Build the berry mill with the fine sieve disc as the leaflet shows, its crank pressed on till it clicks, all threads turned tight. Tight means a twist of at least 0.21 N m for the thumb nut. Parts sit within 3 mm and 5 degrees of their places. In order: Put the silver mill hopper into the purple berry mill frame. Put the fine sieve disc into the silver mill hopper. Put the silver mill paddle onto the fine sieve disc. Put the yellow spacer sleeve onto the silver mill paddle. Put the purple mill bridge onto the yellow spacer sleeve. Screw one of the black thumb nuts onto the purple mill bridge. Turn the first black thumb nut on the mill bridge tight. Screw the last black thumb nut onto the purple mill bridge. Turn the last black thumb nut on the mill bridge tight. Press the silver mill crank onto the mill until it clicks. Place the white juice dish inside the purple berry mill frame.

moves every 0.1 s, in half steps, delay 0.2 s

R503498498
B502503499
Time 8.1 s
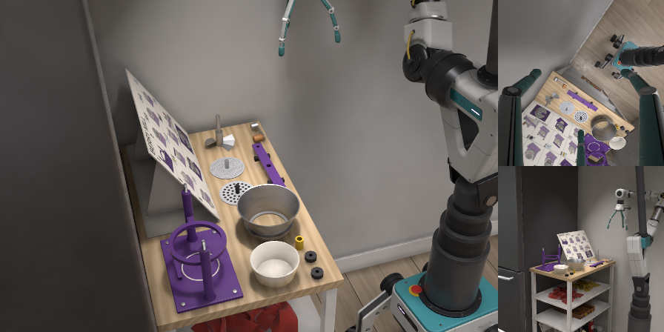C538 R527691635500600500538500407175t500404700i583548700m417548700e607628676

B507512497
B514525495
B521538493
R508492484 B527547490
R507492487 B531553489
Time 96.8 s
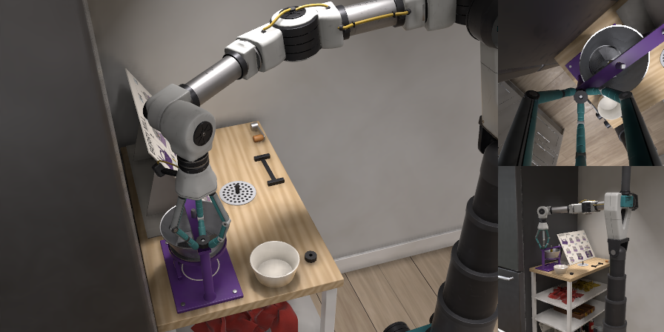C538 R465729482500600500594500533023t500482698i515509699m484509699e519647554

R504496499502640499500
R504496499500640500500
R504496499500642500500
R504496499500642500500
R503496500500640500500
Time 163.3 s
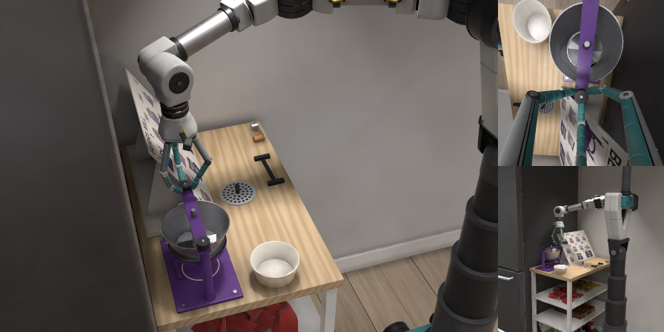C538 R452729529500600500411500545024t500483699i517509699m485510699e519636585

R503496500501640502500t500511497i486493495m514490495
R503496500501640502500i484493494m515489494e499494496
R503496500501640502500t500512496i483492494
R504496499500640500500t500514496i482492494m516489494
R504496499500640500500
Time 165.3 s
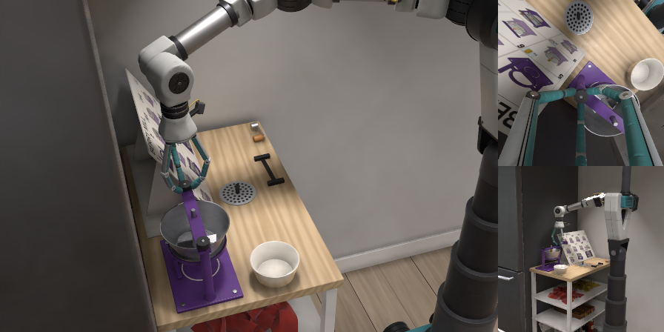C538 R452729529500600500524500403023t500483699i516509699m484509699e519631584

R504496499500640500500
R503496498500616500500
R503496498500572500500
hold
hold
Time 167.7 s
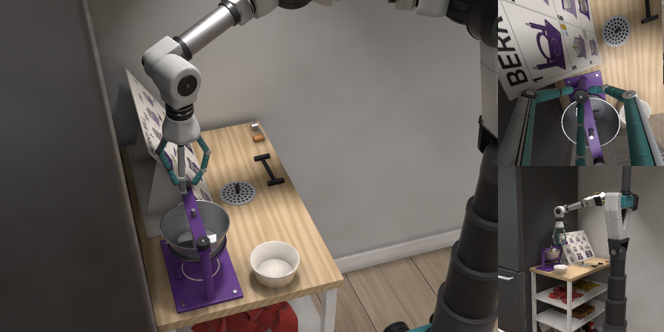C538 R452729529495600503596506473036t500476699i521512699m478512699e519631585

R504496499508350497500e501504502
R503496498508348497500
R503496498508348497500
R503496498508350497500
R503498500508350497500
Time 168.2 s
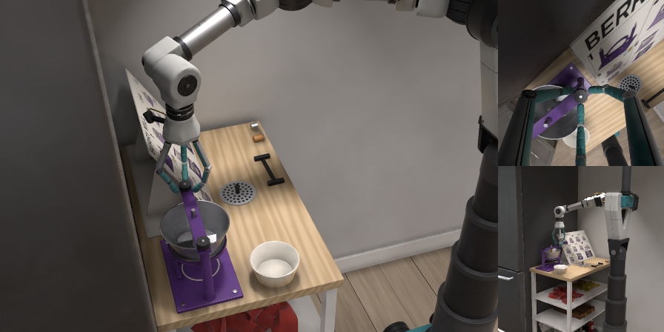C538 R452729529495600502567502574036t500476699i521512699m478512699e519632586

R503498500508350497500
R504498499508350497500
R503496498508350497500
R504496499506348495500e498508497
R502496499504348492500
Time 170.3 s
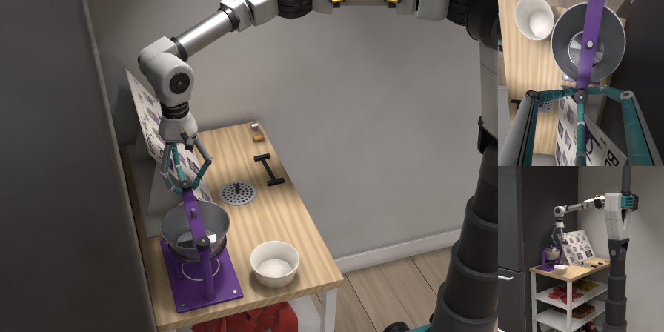C538 R452729529500600500402500520026t500481699i518509699m484510700e519636586

R503496498500624500500
R504496499500626500500
R503496500500626500500
R503496500500626500500
R503496500500626500500
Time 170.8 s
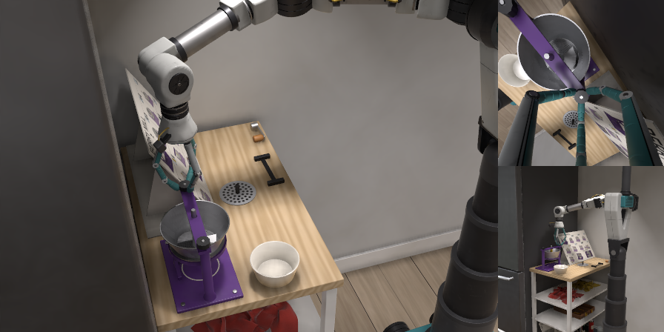C538 R452729529500600500462500592023t500483698i516509698m485509699e519635585

R504496499501626502500
R504496499501626502500
R504494499501626502500
R504494499498626501500
R504494499498626501500e499494498
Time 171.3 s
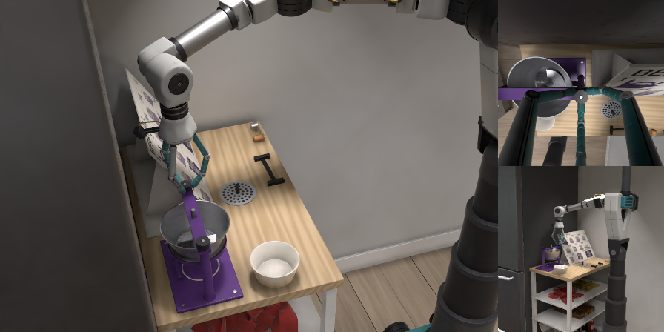C538 R452730529500600500551500586023t500483698i516508698m485509699e519634585

R504494499500626500500
R504494499500626500500
R504496499500626500500
R504494499500626500500i479491492m519486491
R506494501500626500500
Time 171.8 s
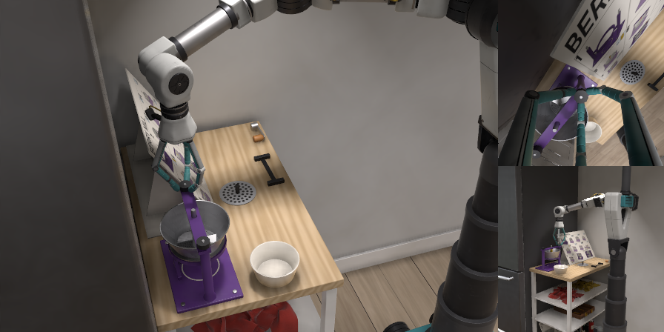C538 R452730529500600500599500511023t500483698i516508698m485510699e519633584

R504494499500626500500
R506494501500626500500i477494492m517483492
R506494501500620500500i475497492m515480492
R504494499500586500500i475501492m513476491
Ri475504493m514474491
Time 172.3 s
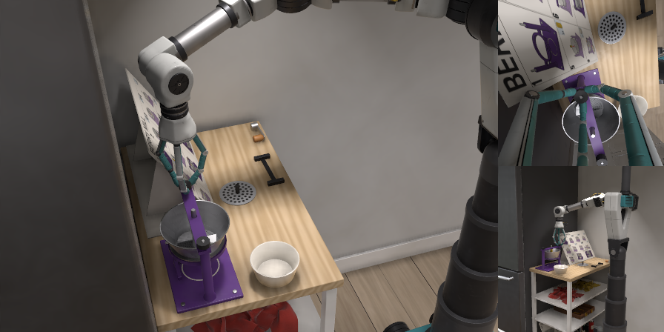C538 R452730529500600500576500434023t500483698i517502698m488514699e519632584

R505494496500516500500i474506493m513473491
Rm512472491e500498490
hold
Ri476505493
hold
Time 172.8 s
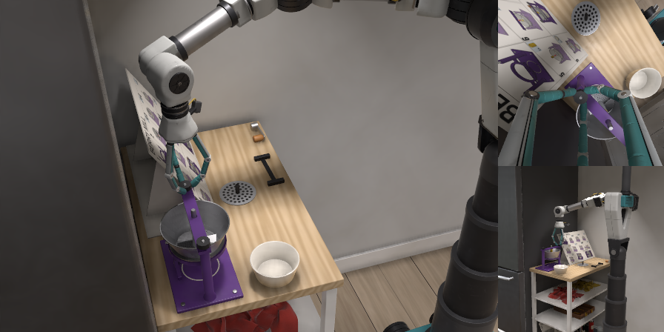C538 R452729529500600500554500416022t500483698i515505698m487513699e519631584

hold
R502496496501514502500t500518494i472502491m517468487
R502496496501526502500t501519494m518467487
R502496496500526500500i471502490m516467487
Ri471503490
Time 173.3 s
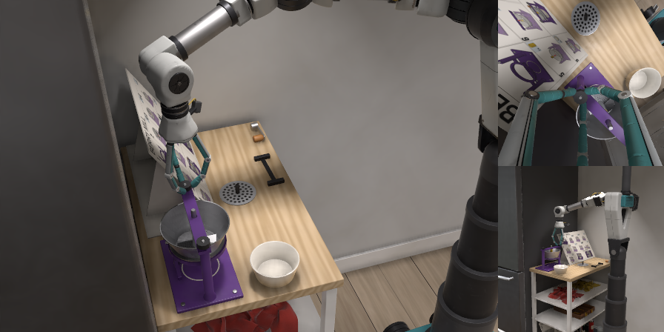C538 R452729529500600500551500414022t500482698i515506698m487513699e519631583

hold
R500496497i471504490
hold
hold
R503498498500500500500
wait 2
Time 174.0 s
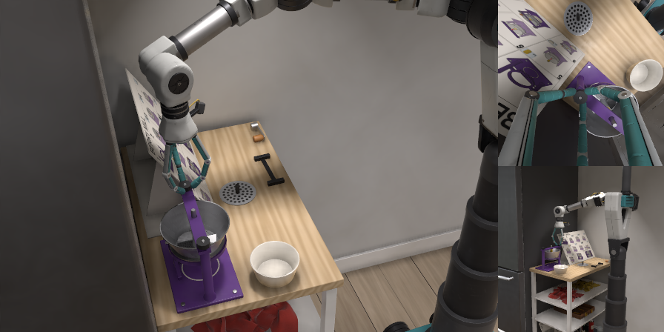C538 R453729529501600500544500410022t500482698i514506698m486513699e519631583

hold
R502496499t500512497i483501495m514486494
R500496497500502503500t500502499i497500499m502497499
Rt500499500i501501500m499500500
Rt500498500i500501500m497499500
Rt500498500i500502500m497499500
Rt500498500i500502500m497500500
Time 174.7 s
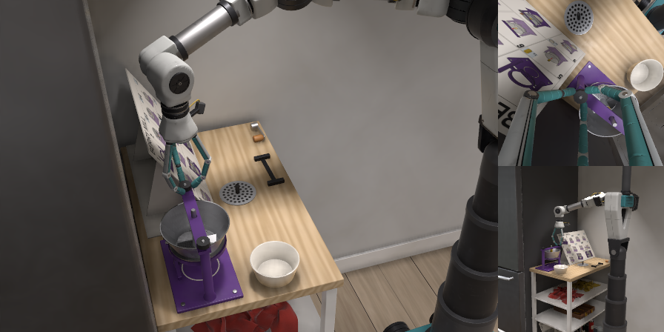C538 R452729529500600500544500410026t500480698i517506698m485514699e519631584

Rt500498500i500503500m498501500
Rt500499500
Rt500501500i500502499
Rt500501500i500500499
R503498500
Rt500499500i502501501m498500500
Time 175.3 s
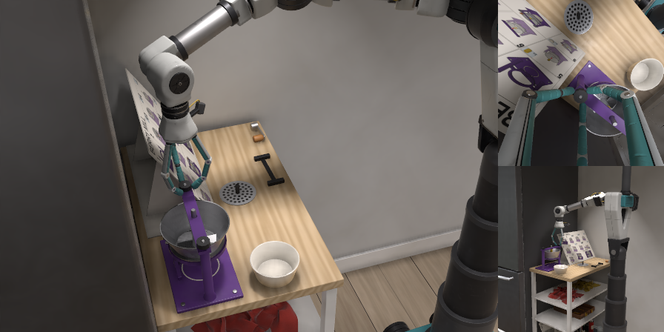C538 R452729529500600500544500410030t500479698i518509698m482515699e519631584

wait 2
Rt500498500i501501500m499499500
Rt500498501i502502501m498498500
Rt500498501
R504478502t500497501i502502501m498500500
R507446505
R516426530501496504500m499500500
R535432571500488513500i501501500m499500500
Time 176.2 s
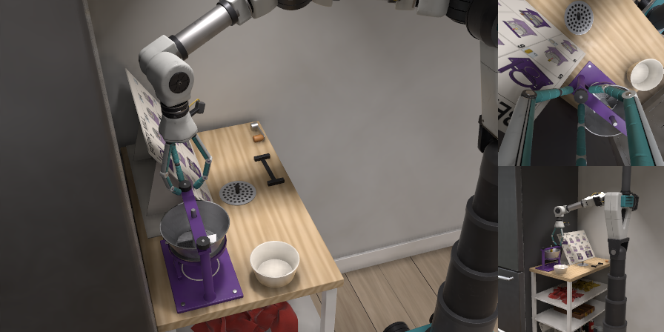C538 R452725530500600500544500410039t500474700i522513700m478513699e519629585

R552462609501478527500
R563492626500468543500
R569516627505460555500e594498688
R570532625512452561500e605522677
R569540621520448555500e609546656
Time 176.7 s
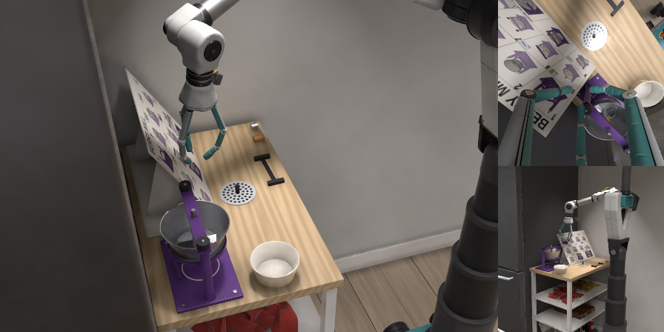C538 R460720550477597499556513418040t500474700i523513700m477513699e532620615

R565544619530444538500e602550624
R560546618536444520500e593550600
R555548622543444507500e587544582
R553550623546444497500
R555552625548444493500
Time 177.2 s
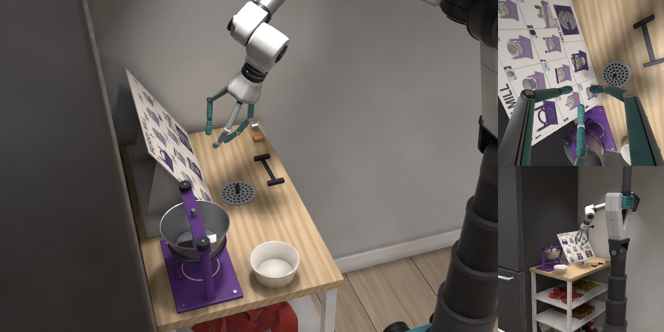C538 R472729577452588503576543452040t500474700i523513700m477513699e553630642

R553552623544444488500
R552552625540444476500
R547554625534446463500
R543556624527448446500
R538560620518452438500
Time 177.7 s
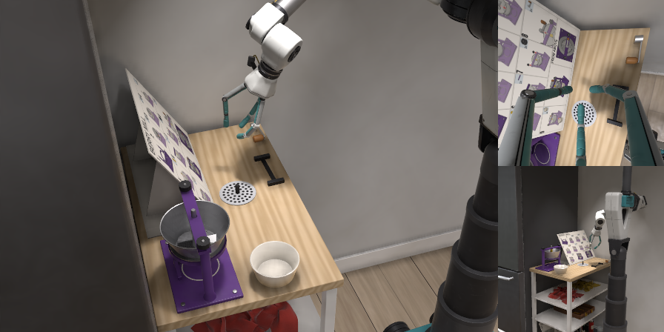C538 R484742607464592512593536505040t500474700i523513700m477513699e569635652

R534564615509456440500
R533568604503464452500
R526566581501474472500
R520556555500484487500
R512536529
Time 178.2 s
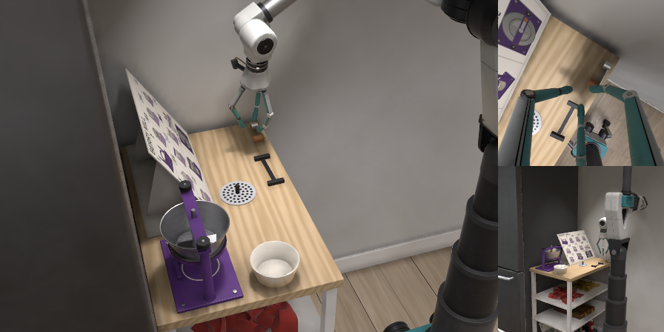C538 R493757630495599511595501532040t500474700i523513700m477513699e567637651

R506518511
hold
R503498498
R503496498500500500500
hold
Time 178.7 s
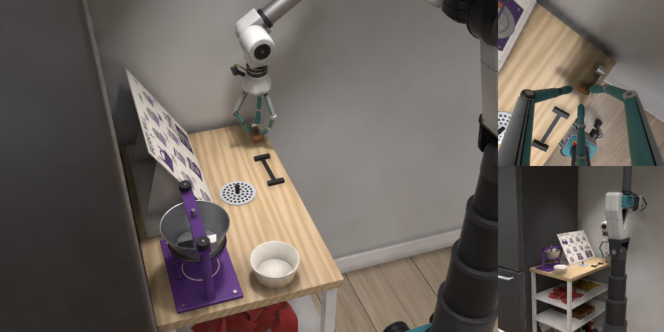C538 R494761632496599511594500535040t500474700i523513700m477513699e566638651

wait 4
R503496498
hold
hold
R500520500e488512491
R498544504e474518483
R498560507500502500500e471526479
R498556507e475526481
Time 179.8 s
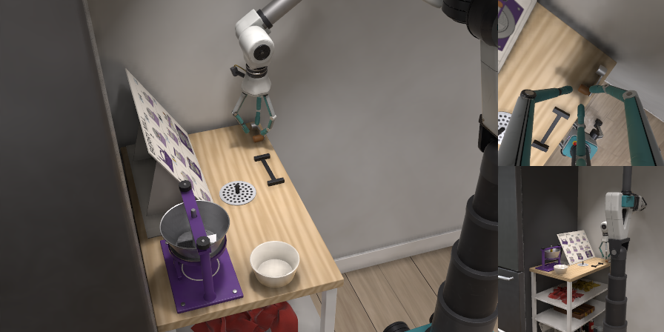C538 R493764632496599511594500535040t500474700i523513700m477513699e565639650

R500536503
hold
hold
hold
Rt500503500i497498500m502499500
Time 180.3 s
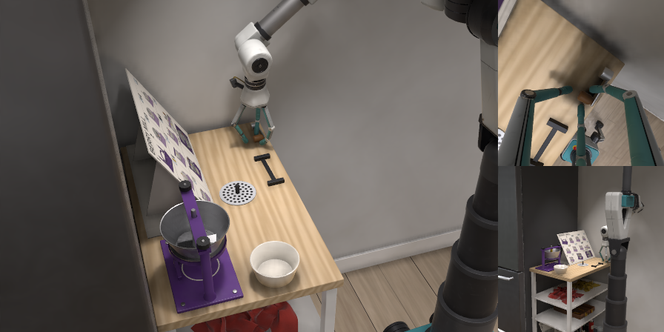C538 R493772633496599511594500534040t500474700i523513700m477513699e561642648

Rt500509500i492495500m507496500
Rt500512500i489494500m510494500
Rt500512500i489494500m510494500
Rt500505500i499500500m499500500
Rt500501499i496498498m503499499
R503498498t500503498i491495496m509496497
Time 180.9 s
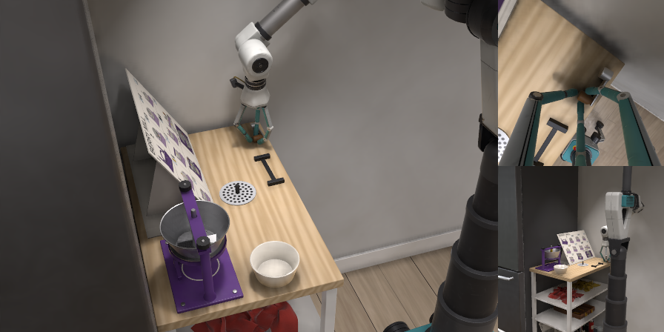C538 R493772633496599511594500534020t500488700i515508700m483509700e562642648

Rt500508497i486492495m515493495
Rt500509497i484492494m516492494
Rt500506498i486495496m513494496
R505490496t500504499i488496497m511496497
R506462488
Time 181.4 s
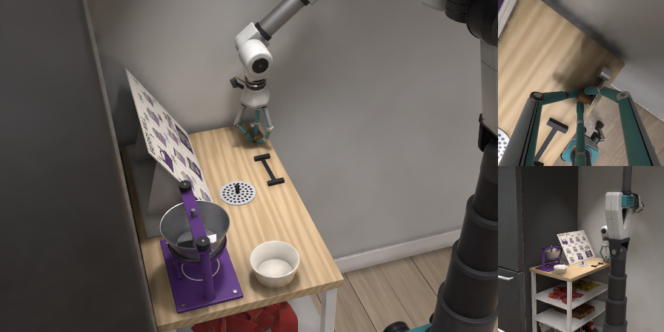C538 R493772633496599511594500534016t500489698i514506699m484507699e561642648

R508430471497498500500i488496496
R515416438484486500500
R521422407472474499500
R526442391459462499500t500506498i486495495m514495496
R524462387451458503500i485494494m515494495
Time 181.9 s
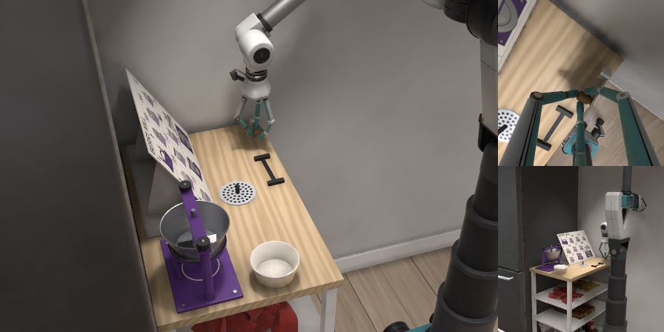C538 R494761624495600504592503540016t500489698i514506700m484507700e567640652

R523478396447456506500t500507498i484494494m516494495
R522488402445456510500
R520494408444456513500
R519498411445458518500
R516500414446460522500
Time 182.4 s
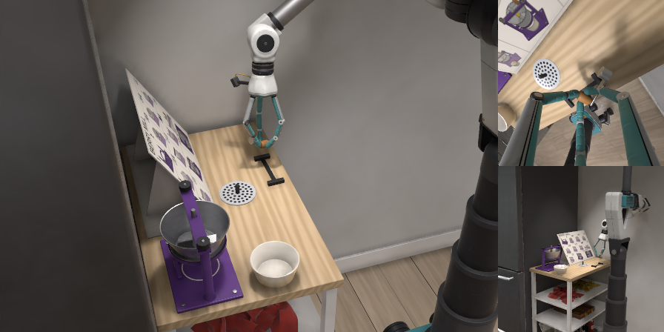C538 R499755597496592462572529563016t500490698i514506700m484507700e572640654

R517504415446462525500
R517506415445464528500
R519510414445466530500
R518510412446470535500
R518512410446472538500e466548473
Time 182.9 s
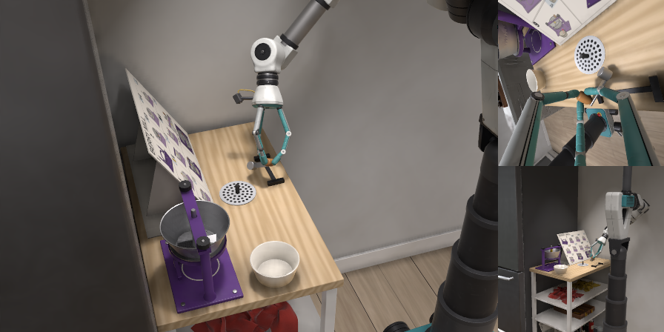C538 R502755579497573431548561562016t500490698i514507700m484507700e570645653

R520516403447476539500e460560465
R520520396445478540500e454574455
R521526387448482541500
R523534383450486539500
R520544398462492532500
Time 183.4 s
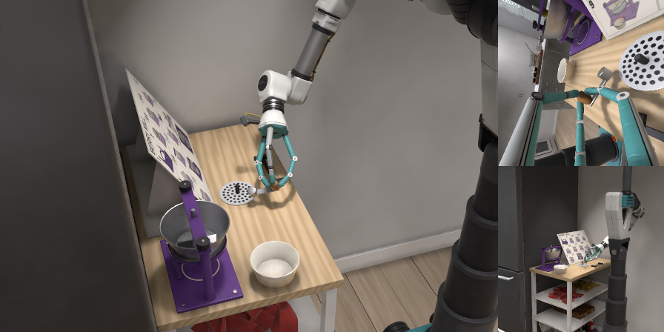C538 R505757556497539408517591538016t500490698i514507700m484507700e562658645

R518550420474496523500
R511538453
R507522477
Ri483494494
Rm517495495
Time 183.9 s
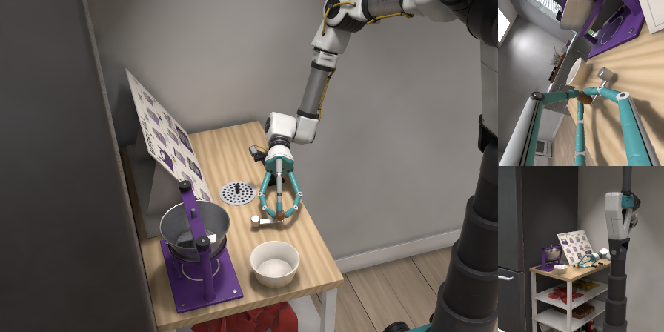C538 R508765541496521402501598521016t500490698i514507700m484507700e558674635

R503498498500500500500
hold
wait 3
R502498499500500503500
R502500499
R502504499
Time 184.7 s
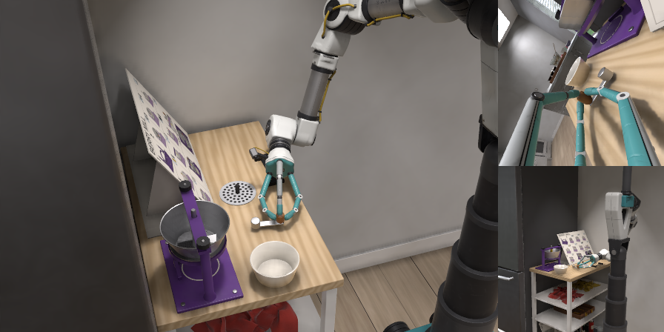C538 R508765540496521402501598521016t500490698i513507700m484508700e558674635

R504506499
R504506499
R503506500
R502506499t500505498m517496494
R502506499
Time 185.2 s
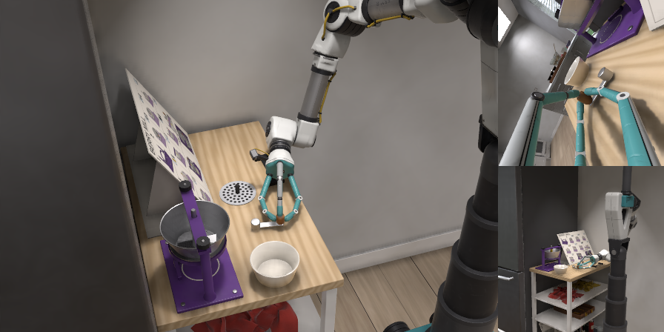C538 R508767541496521402500598521016t500490698i513507700m484508700e558676634

hold
hold
hold
Rt500503499i491497497m508498498
Rt500501500i500500501m500500501
Rt500499500i501501500m499501500
